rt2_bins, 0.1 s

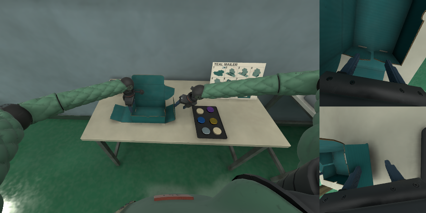R 695 -291 878, 33 35 -87, -12 -90 -41, 65. L 771 51 869, 1 0 -100, -97 25 -1, 69. Base. Head -12 48. Camera 137 -20 1553, 65 -14 -75, -21 -98 0

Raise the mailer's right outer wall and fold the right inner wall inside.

0 132 142 128 139 125 131 105 128 128 128 128 128 128 93 128 128 128 128 128
